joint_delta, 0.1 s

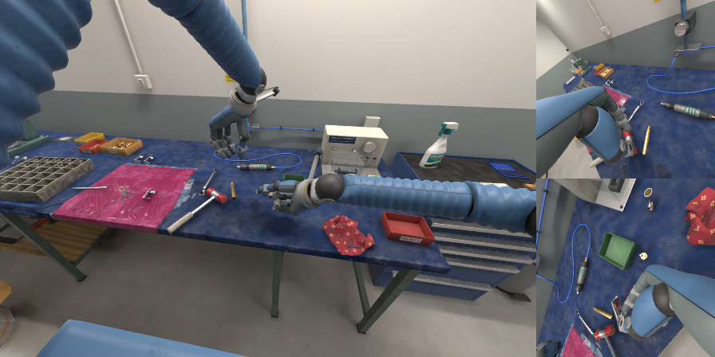R joints 80 30 84 107 47 44 2, 698 117 132, 27 93 -24, 41 -33 -85, 2, tips 26 55 198, 29 94 200, 11 72 101, -18 69 90. L joints 137 -7 9 81 -43 -54 101, 792 258 255, -2 -5 -100, -44 -90 5, 24, tips 26 -50 198, 37 -100 200, 8 -100 200, -22 -100 194. Torso joints 341. Camera 109 13 640, 80 13 -59, 16 -99 0

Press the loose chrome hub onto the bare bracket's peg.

R569466451470584528380498t503520493i504477492m500500500r500500500 L501485485498494494513501t500501500i500500500r500501500
